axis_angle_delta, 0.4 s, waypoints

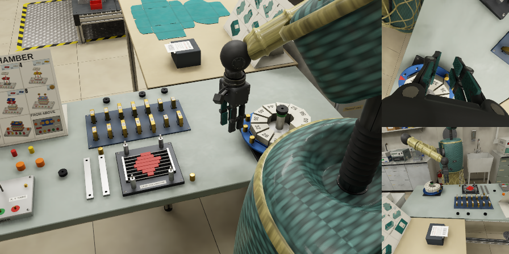R 587 -193 133, -1 0 -100, 100 -1 -1, 31. Base. Camera -158 391 899, 66 -39 -64, -51 -86 -1

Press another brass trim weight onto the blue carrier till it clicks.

position: 8.2 13.7 0.0; rotation: 0.21 -0.04 0.98 1.5
base: 0.0 0.0 0.0
